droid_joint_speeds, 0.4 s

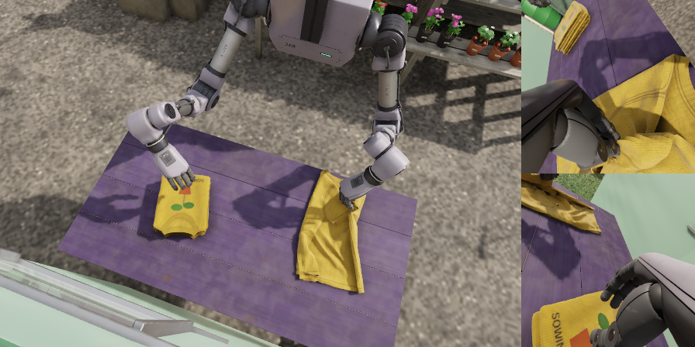R joints 38 16 98 53 -107 -37, 577 -256 159, 3 6 -100, 50 86 6, 36, tips 15 21 124, 23 73 125, 5 72 125, -13 73 122, -34 74 110. L joints 9 21 129 44 -105 -49, 444 283 86, 20 23 -95, -36 92 15, 0, tips 14 -38 125, 21 -51 126, 5 -49 126, -11 -47 122, -28 -49 109. Torso joints 391. Base. Camera 908 110 1138, -39 -13 -91, -33 94 1

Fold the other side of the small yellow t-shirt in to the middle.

[0.00, 0.00, 0.00, 0.00, 0.00, 0.00, 0.62, 0.000, 0.000, 0.000, 0.000, 0.000, 0.000, 0.000, 0.000, 0.000, 0.000, 0.000, 0.000, 0.000, 0.000, 0.000, 0.02, -0.43, -0.11, -0.45, -0.16, -0.26, 1.00, 0.000, 0.000, 0.000, 0.000, 0.000, 0.000, 0.000, 0.000, 0.000, 0.000, 0.000, 0.000, 0.000, 0.000, 0.000, 0.000, 0.000, 0.000, 0.000]
